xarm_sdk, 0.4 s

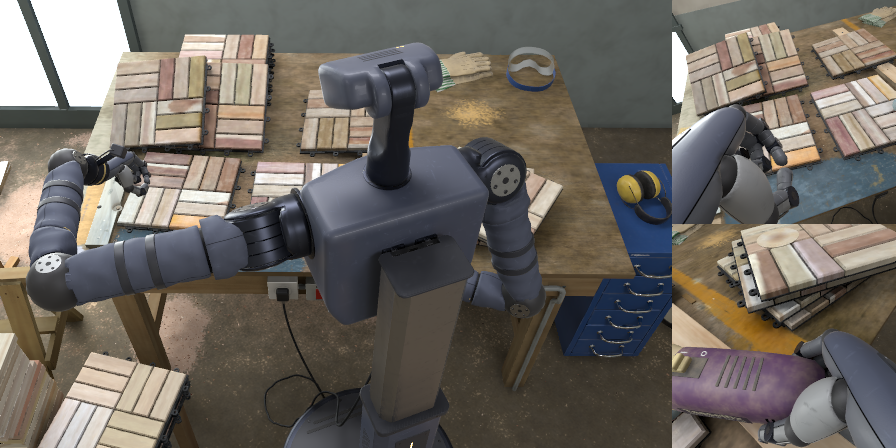R 313 -153 73, 66 12 -74, 4 -99 -12, 40, tips 13 11 127, 19 73 125, 3 59 127, -12 58 122, -28 60 109. L 471 381 323, -16 -44 -88, -94 34 0, 0, tips 18 -37 106, 19 -56 108, 6 -44 74, -10 -40 66, -21 -39 60. Base. Camera -650 366 1380, 62 -24 -75, -36 -93 1
right.set_servo_cartesian([312.9, -152.5, 72.6, -170.5, -41.4, -3.7])
right.set_gripper_position(356)
right.move_thumb(13.1, 10.7, 126.8)
right.move_index(19.4, 72.6, 125.0)
right.move_middle(2.9, 59.2, 126.5)
right.move_ring(-12.2, 58.2, 122.0)
right.move_little(-28.0, 60.3, 109.4)
left.set_servo_cartesian([471.4, 380.6, 323.3, -179.8, -28.1, -110.0])
left.set_gripper_position(0)
left.move_thumb(17.9, -37.4, 106.2)
left.move_index(18.6, -56.2, 107.7)
left.move_middle(6.3, -43.9, 74.4)
left.move_ring(-9.6, -40.1, 65.9)
left.move_little(-20.9, -38.9, 59.5)
base.move(0.0, 0.0, 0.0)

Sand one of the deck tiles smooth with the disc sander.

right.set_servo_cartesian([306.1, -164.0, 97.2, -169.2, -46.3, -6.5])
right.set_gripper_position(224)
right.move_thumb(18.8, 34.5, 125.5)
right.move_index(20.1, 53.5, 119.9)
right.move_middle(4.3, 46.3, 120.6)
right.move_little(-28.0, 60.6, 109.4)
left.set_servo_cartesian([470.9, 380.7, 323.3, -179.8, -28.1, -110.0])
left.move_thumb(17.7, -37.5, 106.6)
left.move_index(18.7, -56.2, 107.4)
left.move_middle(6.2, -43.8, 74.7)
left.move_ring(-9.7, -39.6, 66.0)
left.move_little(-20.7, -38.8, 59.6)
